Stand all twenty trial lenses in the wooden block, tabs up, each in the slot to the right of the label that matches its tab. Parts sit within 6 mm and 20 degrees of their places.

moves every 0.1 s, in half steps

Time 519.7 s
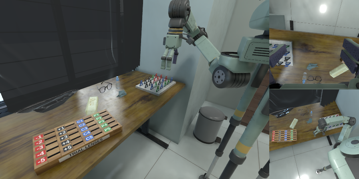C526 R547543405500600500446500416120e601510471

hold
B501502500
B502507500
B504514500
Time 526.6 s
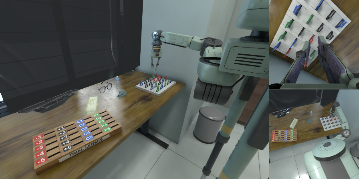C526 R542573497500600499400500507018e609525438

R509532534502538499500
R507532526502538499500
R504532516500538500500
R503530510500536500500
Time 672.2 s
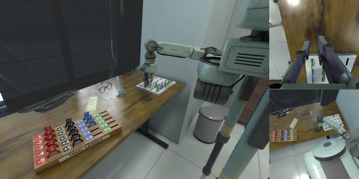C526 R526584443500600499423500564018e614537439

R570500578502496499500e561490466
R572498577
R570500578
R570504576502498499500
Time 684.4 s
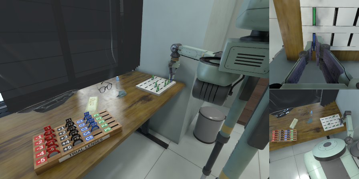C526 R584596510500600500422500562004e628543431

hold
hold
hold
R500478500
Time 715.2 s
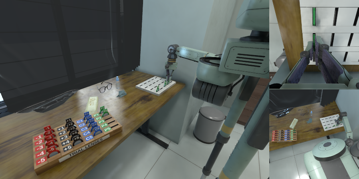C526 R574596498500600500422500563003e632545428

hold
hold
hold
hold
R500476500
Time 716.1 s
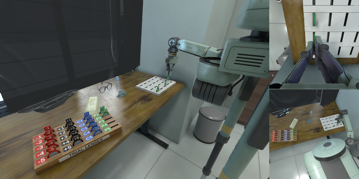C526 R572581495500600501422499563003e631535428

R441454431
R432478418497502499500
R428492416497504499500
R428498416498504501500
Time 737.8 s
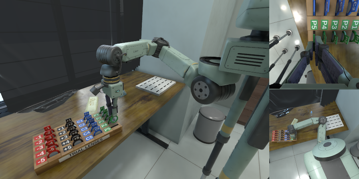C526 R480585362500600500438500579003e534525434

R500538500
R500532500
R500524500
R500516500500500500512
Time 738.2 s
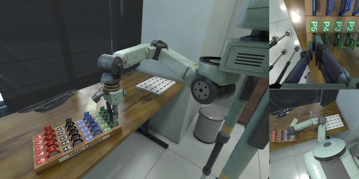C526 R480592363500600500438500579003e534528435

R500508500
R500504500
hold
hold
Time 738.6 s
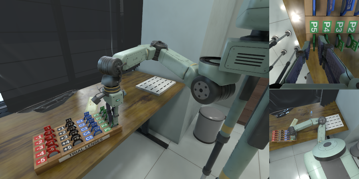C526 R480593362500600500438500579018e534529435

hold
hold
hold
hold
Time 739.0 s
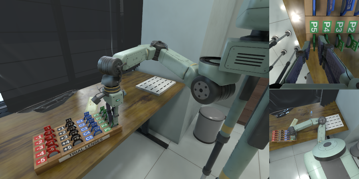C526 R480593362500600500438500579018e534529435

R500476500
R501448502500500500540
R505422509500500500540
R510408519500500500540
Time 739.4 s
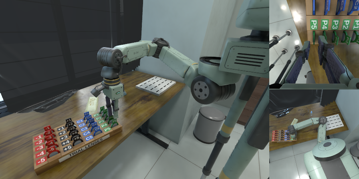C526 R480586363500600500438500579019e536524435

R521414541500500500540
R534426564500500500540
R543452581499500498540e582506531
R547474589499500498540e587522533
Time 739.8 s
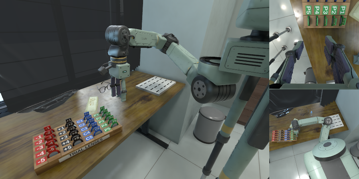C526 R487567376499600500438500579055e550520439

R542490584502500499540
R536496574502500499540
R527502551501498497540
R519502535502500499538e538496503
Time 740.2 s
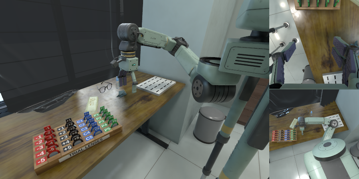C526 R495566391500600500438500578091e565525444

R509502518e524486499
R503500505500500500500
hold
hold
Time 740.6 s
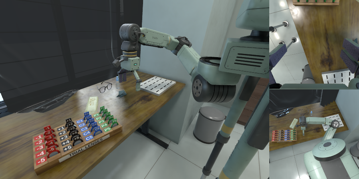C526 R496566394500600500438500579120e569524444

hold
hold
hold
hold
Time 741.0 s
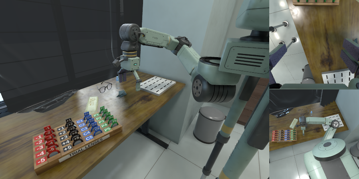C526 R496566394500600500438500579120e569524444

hold
hold
hold
hold
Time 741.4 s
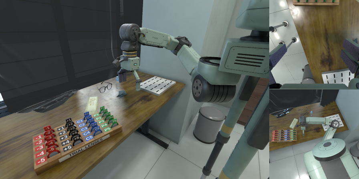C526 R496566394500600500438500579120e569524444

done
